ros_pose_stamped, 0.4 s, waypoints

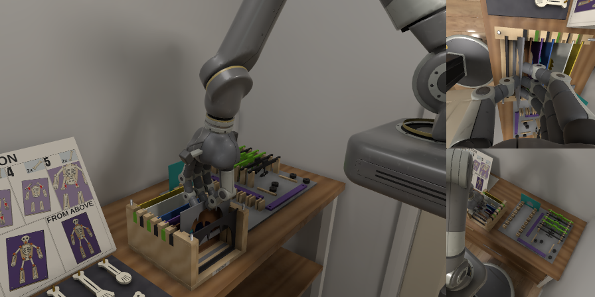R 401 285 171, 16 1 -99, 98 15 16, 0, tips 0 -12 176, 30 9 178, 0 9 178, -30 8 178. Base. Camera -159 740 559, 70 -62 -35, -65 -76 4
pose: {position: {x: 0.4005, y: 0.2850, z: 0.1711}, orientation: {x: 0.650, y: 0.756, z: 0.056, w: 0.054}}
gripper: {position: 0.0000}
thumb: {thumb_x: 0.0000, thumb_y: -0.0124, thumb_z: 0.1756}
index: {index_x: 0.0303, index_y: 0.0089, index_z: 0.1780}
middle: {middle_x: 0.0000, middle_y: 0.0088, middle_z: 0.1779}
ring: {ring_x: -0.0303, ring_y: 0.0083, ring_z: 0.1785}
base: {forward: 0.0000, left: 0.0000, turn_left: 0.000}

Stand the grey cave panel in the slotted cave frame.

pose: {position: {x: 0.4007, y: 0.2847, z: 0.1375}, orientation: {x: 0.650, y: 0.755, z: 0.059, w: 0.056}}
thumb: {thumb_x: 0.0000, thumb_y: 0.0015, thumb_z: 0.1697}
index: {index_x: 0.0303, index_y: 0.0012, index_z: 0.1751}
middle: {middle_x: 0.0000, middle_y: 0.0026, middle_z: 0.1756}
ring: {ring_x: -0.0303, ring_y: 0.0002, ring_z: 0.1753}
base: {forward: -0.0001, left: 0.0000, turn_left: 0.000}
